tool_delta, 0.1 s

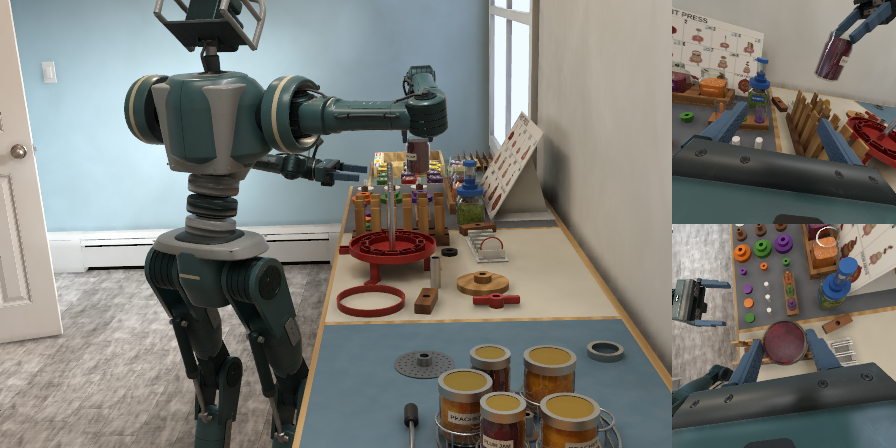R 201 401 2167, 0 82 57, 100 0 0, 59. L 41 528 2320, 96 9 -25, -25 0 -97, 98. Base. Camera 699, -1 28 96, 100 5 0

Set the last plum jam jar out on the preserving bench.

R529470538516501478490 L500500500
